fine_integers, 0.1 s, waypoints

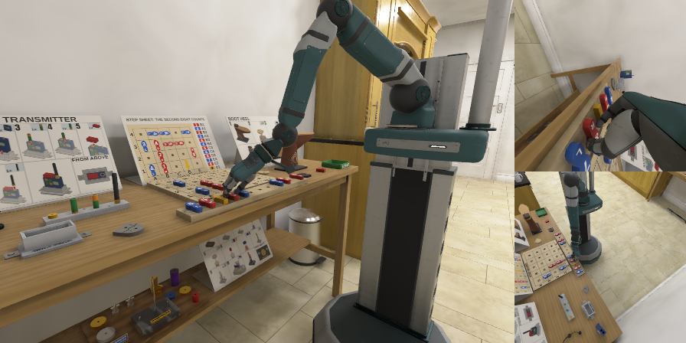R 493 -354 20, 1 -59 -81, 100 0 1, 13, tips 15 27 124, 15 67 126, 6 43 74. Base. Camera 1008 213 250, -73 -65 -21, -67 74 1
49276,-35435,2011,18641,18582,-5951,1302,1482,2719,12427,1501,6738,12585,616,4306,7401,0,0,0

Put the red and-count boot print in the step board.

49246,-35344,1505,18695,18624,-5923,479,1482,3220,12427,1501,6038,12485,614,4312,7395,83,0,5
